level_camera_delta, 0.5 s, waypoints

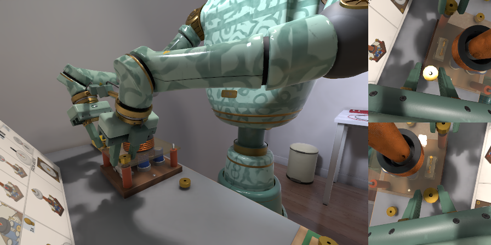R -241 167 480, 42 88 -21, -44 0 -90, 34. L -148 168 370, -35 88 31, 67 0 74, 35. Base. Camera 1046, 0 23 97, 100 2 0

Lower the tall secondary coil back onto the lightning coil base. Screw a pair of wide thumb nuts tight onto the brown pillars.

R502500493501500500499 L500500508499500500499 B500500499
